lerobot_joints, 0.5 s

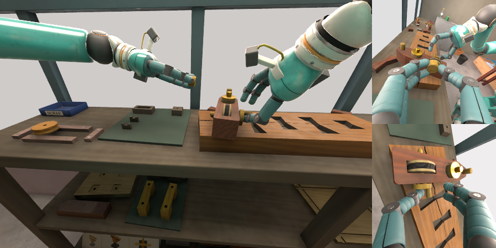R joints 58 13 -33 101 34 -85 38, 518 86 108, 43 48 -76, 78 22 58, 37, tips 0 -28 145, 12 26 146, -12 26 146. L joints 26 77 -21 104 -35 44 -151, 473 232 165, 34 -89 -30, -86 -42 29, 15, tips 0 16 145, 12 -17 146, -12 -16 146. Torso joints 466. Base. Head 33 28. Camera 184 50 223, 74 48 -47, 54 -84 0
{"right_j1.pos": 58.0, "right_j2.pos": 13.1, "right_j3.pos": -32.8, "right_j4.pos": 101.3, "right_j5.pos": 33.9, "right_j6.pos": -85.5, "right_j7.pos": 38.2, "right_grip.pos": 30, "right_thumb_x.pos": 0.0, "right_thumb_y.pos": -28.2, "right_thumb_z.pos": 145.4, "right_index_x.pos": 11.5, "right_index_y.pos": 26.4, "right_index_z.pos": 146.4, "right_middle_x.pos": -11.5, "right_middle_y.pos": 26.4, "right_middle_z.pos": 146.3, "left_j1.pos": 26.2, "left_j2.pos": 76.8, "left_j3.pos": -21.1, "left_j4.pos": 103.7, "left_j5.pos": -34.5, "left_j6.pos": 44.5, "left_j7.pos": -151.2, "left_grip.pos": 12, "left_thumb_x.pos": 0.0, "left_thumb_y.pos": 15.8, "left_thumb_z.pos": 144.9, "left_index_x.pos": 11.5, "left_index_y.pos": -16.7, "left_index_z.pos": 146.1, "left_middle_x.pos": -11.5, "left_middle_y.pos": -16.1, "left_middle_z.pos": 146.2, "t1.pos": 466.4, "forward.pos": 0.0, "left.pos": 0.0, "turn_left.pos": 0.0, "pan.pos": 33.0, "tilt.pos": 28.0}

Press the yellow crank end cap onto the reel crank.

{"right_j1.pos": 58.0, "right_j2.pos": 13.1, "right_j3.pos": -32.7, "right_j4.pos": 101.4, "right_j5.pos": 33.9, "right_j6.pos": -85.5, "right_j7.pos": 38.2, "right_grip.pos": 30, "right_thumb_x.pos": 0.0, "right_thumb_y.pos": -27.7, "right_thumb_z.pos": 145.8, "right_index_x.pos": 11.5, "right_index_y.pos": 26.0, "right_index_z.pos": 146.1, "right_middle_x.pos": -11.5, "right_middle_y.pos": 26.0, "right_middle_z.pos": 146.0, "left_j1.pos": 26.5, "left_j2.pos": 61.7, "left_j3.pos": -17.7, "left_j4.pos": 95.8, "left_j5.pos": -42.1, "left_j6.pos": 55.6, "left_j7.pos": -163.5, "left_grip.pos": 0, "left_thumb_x.pos": 0.0, "left_thumb_y.pos": 9.3, "left_thumb_z.pos": 142.4, "left_index_x.pos": 11.5, "left_index_y.pos": -12.8, "left_index_z.pos": 144.8, "left_middle_x.pos": -11.5, "left_middle_y.pos": -10.1, "left_middle_z.pos": 144.0, "t1.pos": 466.2, "forward.pos": 0.0, "left.pos": -0.1, "turn_left.pos": 0.0, "pan.pos": 32.9, "tilt.pos": 28.0}
